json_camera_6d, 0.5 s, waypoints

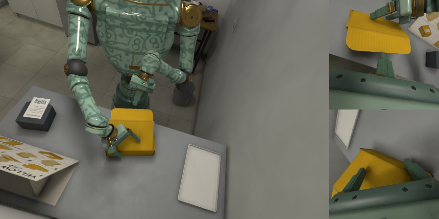R -166 171 841, 43 56 71, -77 64 -3, 100. L -140 -33 872, -39 88 27, -91 -31 -29, 0. Base. Camera 901, 19 -55 -82
{"right": {"position": [-0.166, 0.171, 0.841], "rotation": [0.469, 0.536, -0.701, -0.772, 0.635, -0.031], "gripper": 0.100}, "left": {"position": [-0.140, -0.033, 0.872], "rotation": [0.168, 0.353, -0.920, -0.906, -0.313, -0.285], "gripper": 0.000}, "base": [0.000, 0.000, 0.000]}

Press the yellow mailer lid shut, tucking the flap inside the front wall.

{"right": {"position": [-0.167, 0.167, 0.840], "rotation": [0.486, 0.535, -0.691, -0.765, 0.643, -0.041], "gripper": 0.100}, "left": {"position": [-0.141, -0.019, 0.873], "rotation": [0.174, 0.355, -0.918, -0.906, -0.307, -0.291], "gripper": 0.000}, "base": [0.000, 0.000, 0.000]}
